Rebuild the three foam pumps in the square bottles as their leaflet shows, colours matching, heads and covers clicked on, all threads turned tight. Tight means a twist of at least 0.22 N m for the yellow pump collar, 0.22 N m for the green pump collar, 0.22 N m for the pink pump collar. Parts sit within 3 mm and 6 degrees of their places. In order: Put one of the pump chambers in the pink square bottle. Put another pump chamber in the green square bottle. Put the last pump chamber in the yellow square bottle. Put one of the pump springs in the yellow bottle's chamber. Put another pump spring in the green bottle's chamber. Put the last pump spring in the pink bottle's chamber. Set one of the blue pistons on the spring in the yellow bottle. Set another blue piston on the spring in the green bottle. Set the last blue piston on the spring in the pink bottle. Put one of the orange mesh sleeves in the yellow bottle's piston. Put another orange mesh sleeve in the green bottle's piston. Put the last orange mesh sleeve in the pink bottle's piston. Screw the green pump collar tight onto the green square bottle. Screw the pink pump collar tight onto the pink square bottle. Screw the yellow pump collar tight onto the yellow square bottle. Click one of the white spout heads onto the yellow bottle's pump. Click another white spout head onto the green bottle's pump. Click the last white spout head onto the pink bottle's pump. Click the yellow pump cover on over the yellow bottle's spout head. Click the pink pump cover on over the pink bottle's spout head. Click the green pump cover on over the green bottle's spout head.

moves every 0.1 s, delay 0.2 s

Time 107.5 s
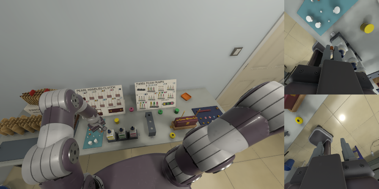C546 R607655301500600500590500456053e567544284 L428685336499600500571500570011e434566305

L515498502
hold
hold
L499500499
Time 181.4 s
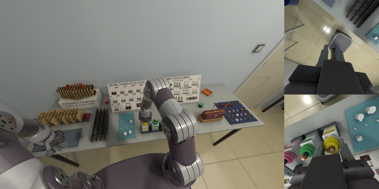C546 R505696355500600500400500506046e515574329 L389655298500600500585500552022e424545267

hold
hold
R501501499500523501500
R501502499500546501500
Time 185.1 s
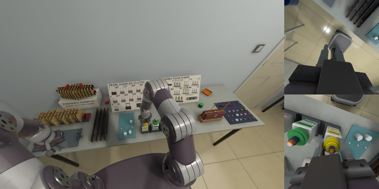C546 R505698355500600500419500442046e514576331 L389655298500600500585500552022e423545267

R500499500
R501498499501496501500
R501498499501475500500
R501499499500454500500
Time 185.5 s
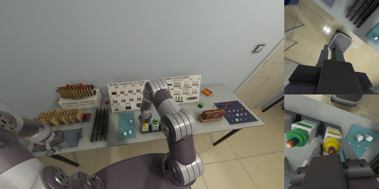C546 R505699355500600500418500442056e514576330 L389655297500600500585500552022e424545267

R500500499500443500500
R501500500500441500500
R501499500500441500500
R501499499500441500500
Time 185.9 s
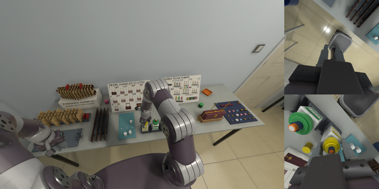C546 R505699355500600500461500408056e514576331 L389655298500600500585500552022e424545267

R501499499500441500500
R500499499500441500500
R500499499500441500500
R501499499501441500500
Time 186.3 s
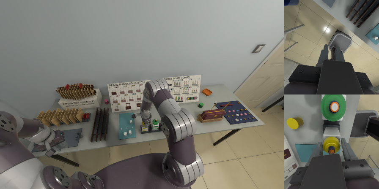C546 R505698355500600500556500417056e515576330 L389655298500600500585500552022e424545267

R501499499501441500500
R501499499500441500500
R501499500500441499500
R501499500500441499500
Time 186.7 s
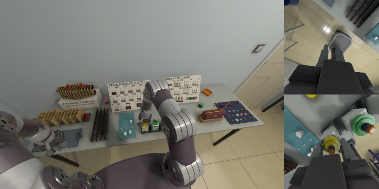C546 R505698354500600500599500489056e515576330 L389655298500600500585500552022e424545267

R500499499500441500500
R500499499500441500500
R501499499501441500500
R501499500501440500500
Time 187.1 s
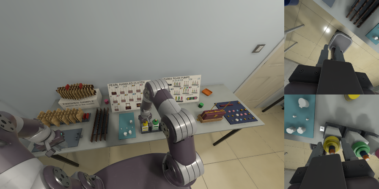C546 R505698355500600500573500569056e515576330 L389655298500600500585500552022e424545267

R501499500500441500500
R501499499500441499500
R501499499500441499500
R501499499500443500500
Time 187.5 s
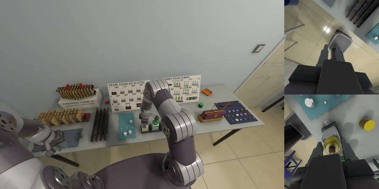C546 R505698355500600500504500600056e515576330 L389655298500600500585500552022e424545267

R501499499500453500500
R501499499501467500492
R500499499501482500500
R500500499500494500492
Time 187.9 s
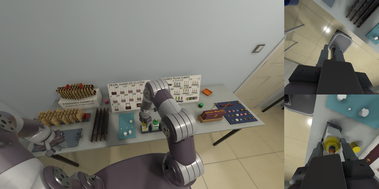C546 R505698355500600499432501573056e515576330 L389655298500600500585500552022e424545267

hold
R501500499500504501500
R501500499500524501500
R501500499500545500492
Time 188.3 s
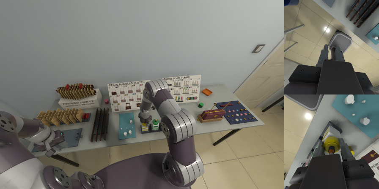C546 R505698355500600500421500561047e515576330 L389655298500600500585500552022e424545267

R501500499500555500500
R501500499500557501500
R501500499500558501500
R501500499499557500500
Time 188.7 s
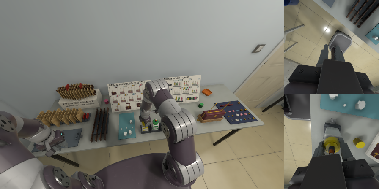C546 R505698355500600500463500593047e515576330 L389655298500600500585500552022e424545267

R501500499499557500500
R501500499499557500500
R501500498500558500500
R501500498500558500500
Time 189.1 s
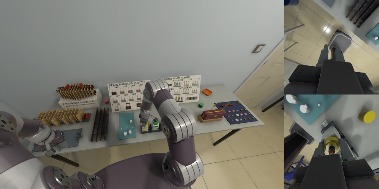C546 R505698355500600500554500584047e515576330 L389655297500600500585500552022e424545267

R501500498500557501500
R501500499499557501500
R501500499499557501500
R500500499499558500500
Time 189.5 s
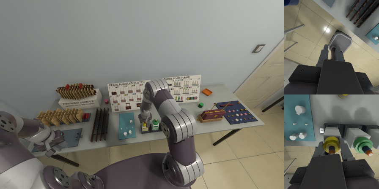C546 R505698355500600501597500526047e515576330 L389655297500600500585500552022e424545267

R500500499500557500500
R501500498500557500500
R501500498500557501500
R501500499499558501500
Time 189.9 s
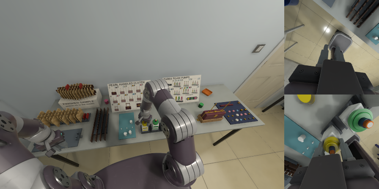C546 R505698355500600500577500436047e515576330 L389655297500600500585500552022e424545267

R501500499499557500500
R501499499499557500500
R501499498500558500500
R500500498500557500500
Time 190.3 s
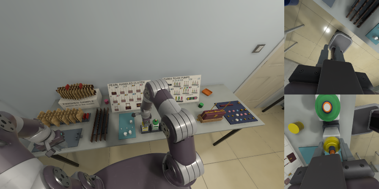C546 R505699355500600500504500400047e515577330 L389655297500600500585500552022e424545267

R500500498500548500500
R501500499500536501500
R501500498500520501500
hold
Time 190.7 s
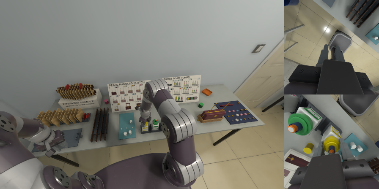C546 R505699355500600500437501422046e515577330 L389655297500600500585500552022e424545267

hold
R500499499499502500500
hold
hold
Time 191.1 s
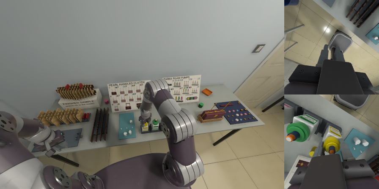C546 R505699355500600500429500429047e515577330 L389655297500600500585500552022e423545267

R500499499500501500514
hold
hold
hold
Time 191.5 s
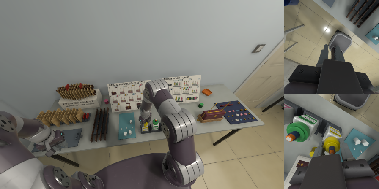C546 R505699355500600500429500429061e514577330 L389655297500600500585500552022e424545267

hold
R501500499
hold
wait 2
R501489499
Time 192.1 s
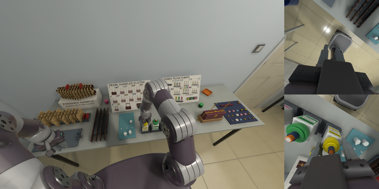C546 R505699355500600500429500430061e514577330 L389655298500600500585500552022e424545267

R501477499
R501468499
R500466499500497500500
R494474498500482500500
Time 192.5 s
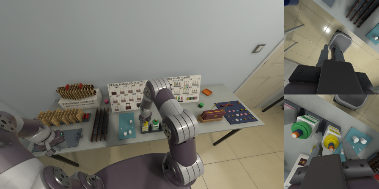C546 R505693354500600500429500430061e515573328 L389655297500600500585500552022e424545267

R488486496499464500492
R485496496499455500500
R484501496500453500500
R484504496500452500492
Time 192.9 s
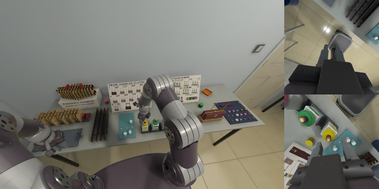C546 R501684354500600500465500406053e514565323 L389655298500600500585500552022e423545267

R484505495500452500500
R485506495500453500492
R485507495500452501500
R484507495500453501500
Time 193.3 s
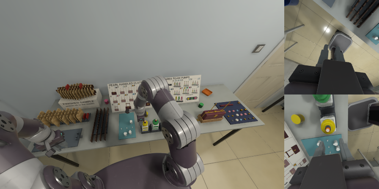C546 R494686352501600500534500406037e510568322 L389655298500600500585500552022e424545267

R484507495500453500500
R485508495501453500500
R485509495500453501500
R485509495500453500500
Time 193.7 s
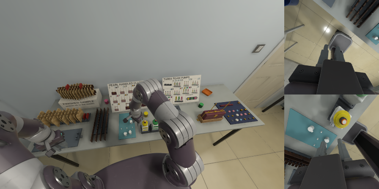C546 R487690350500600500587500450037e505571322 L389655298500600500585500552022e424545267

R485509495500453500500
R485509495500452500500
R484510495500452501500
R485510495500453501500
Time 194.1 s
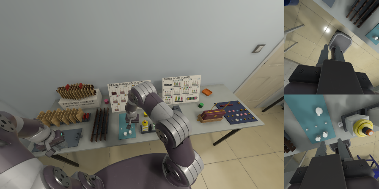C546 R481694349500600500600500509037e501574322 L389655298500600500585500552022e424545267

R485511496501453500500
R485512495501452500500
R484512495500452500500
R485513495500452500500
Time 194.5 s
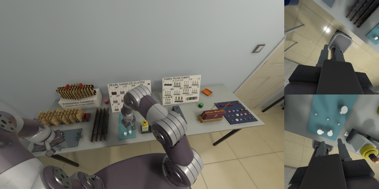C546 R473699347500600500563500577037e494580321 L389655298500600500585500552022e424545267

R485514495500453501500
R485515496500453501500
R485517496501455501500
R489518496501463501500
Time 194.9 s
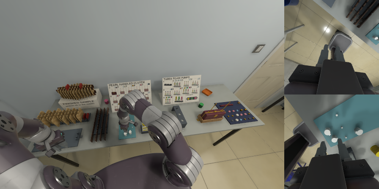C546 R466705345500600499498501600037e489587321 L389655298500600500585500552022e424545267

R492517497501474500500
R497510499500487500500
R500503499
hold
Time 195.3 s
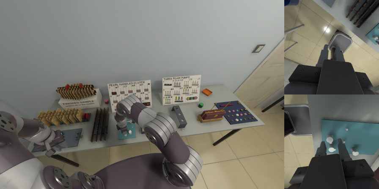C546 R462712344501600500459501591037e486594321 L389655298500600500585500552022e424545267

R501499499
hold
hold
R502506497501499500500
R504514494501498500500
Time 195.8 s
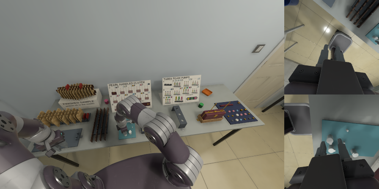C546 R462713344500600500459500591037e486594321 L389655298500600500585500552022e424545267

R503520495
R502520498
R501512499500500501500
R501504499
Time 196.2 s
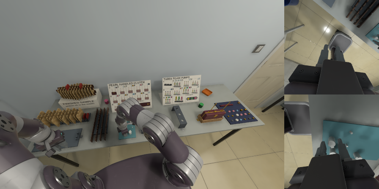C546 R463720342501600500457500590037e485600321 L389655298500600500585500552022e424545267

hold
hold
hold
hold
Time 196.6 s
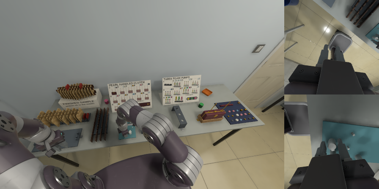C546 R463721342500600500457500590037e485601322 L389655298500600500585500552022e424545267

R501499500500500500464
hold
hold
hold
hold
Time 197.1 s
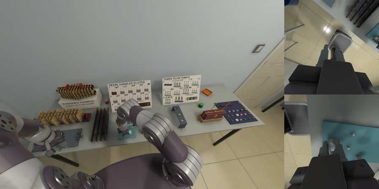C546 R463721342500600500457500590023e485601322 L389655298500600500585500552022e424545267

hold
R501492499
R502483500500501500500
R508471502500509500500
R515461504500518500500
R524458507499528500500
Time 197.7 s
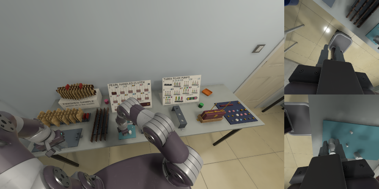C546 R463717343500600500459500591023e486598321 L389655298500600500585500552022e424545267

R530459509499536500500
R534462510499542499500
R535465511499544499500
R536468511499544499500
